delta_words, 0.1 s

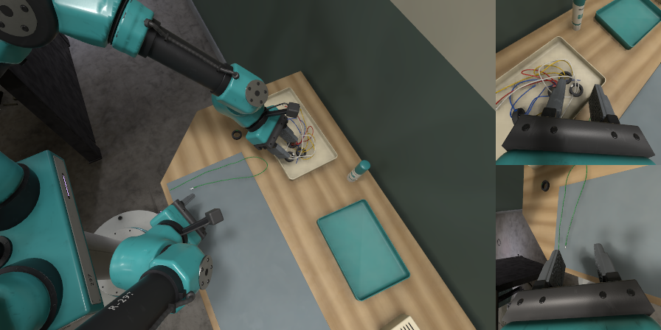R -126 608 132, 25 74 62, 62 37 -69, 50. L 92 628 304, 69 64 -34, -45 0 -89, 41. Camera 686, -1 93 37, 100 1 0

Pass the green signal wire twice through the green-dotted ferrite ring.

R right 2 up 1 away 9 tipnear 4 cw 1 L left 10 up 7 away 3 tipaway 0
